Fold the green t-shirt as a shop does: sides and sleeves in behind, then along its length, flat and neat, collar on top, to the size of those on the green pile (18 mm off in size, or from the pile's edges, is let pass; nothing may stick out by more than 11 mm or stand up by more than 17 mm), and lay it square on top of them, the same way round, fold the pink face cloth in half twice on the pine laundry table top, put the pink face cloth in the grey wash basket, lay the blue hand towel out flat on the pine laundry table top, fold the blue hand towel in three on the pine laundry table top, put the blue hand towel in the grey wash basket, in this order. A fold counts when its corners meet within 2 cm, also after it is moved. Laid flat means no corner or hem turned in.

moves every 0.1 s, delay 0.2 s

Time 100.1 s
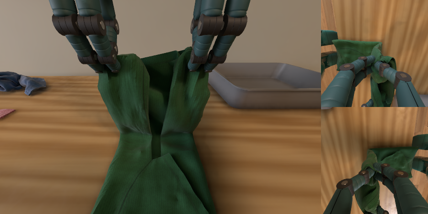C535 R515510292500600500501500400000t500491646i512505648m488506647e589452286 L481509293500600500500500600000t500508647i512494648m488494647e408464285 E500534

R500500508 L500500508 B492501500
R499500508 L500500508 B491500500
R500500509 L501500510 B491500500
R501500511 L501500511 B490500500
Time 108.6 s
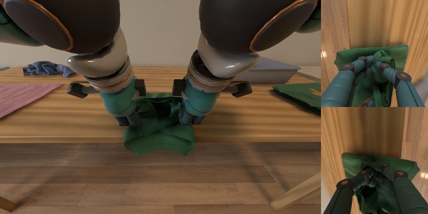C535 R517547310500585553500553415000t500491646i512504648m488505647e589477286 L483546311500585553499447585000t500508647i512494648m488494647e409486282 E500534

R500499515 L501499515 B485500500
R500500516 L501500515 B484500500
R500500516 L500500515 B484500500
R500500515 L500500515 B484500500
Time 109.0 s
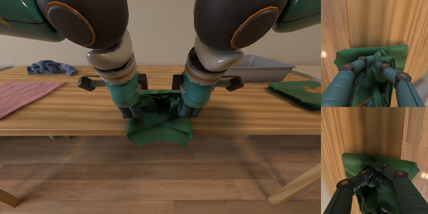C535 R517547318500585553500553415000t500491646i512504648m488505647e589476287 L483546318499585553499447585000t500508647i512494648m488494647e410485284 E500534

R500499515 L500500515501501500500 B485501500
R500500515 L500500515 B485501500
R500500515 L500500515 B486500500
R500499513 L501500513 B487500500
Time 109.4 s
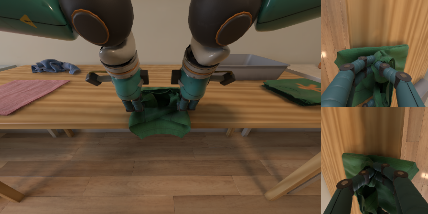C535 R517547324500585553501553415000t500491646i512504648m488505647e589475287 L483546325500585553500447585000t500508647i512494648m488494647e410484284 E500534

R501499513 L501500513 B487500500
R500500511 L500500512 B488500500
R500500509 L500499509 B490500500
R500500508 L500499508 B492500500
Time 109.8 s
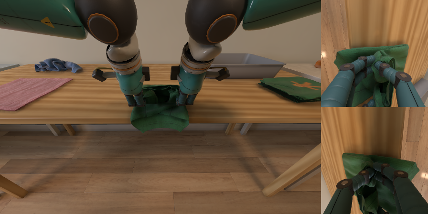C534 R517547329500585553501553415000t500491646i512504648m488505647e588475287 L483546330500585553500447585000t500508647i512494648m488494647e411484284 E500534

R500501507 L500500507 B494500500
R500500505 L500501505 B496500500
B497500500
R500500501 L500500501
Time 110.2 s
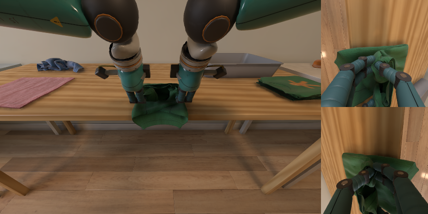C535 R517547332500585553500553415000t500491646i512504648m488505647e587475287 L483546333500585553500447585000t500508647i512494648m488494647e412484284 E500534

hold
hold
hold
hold
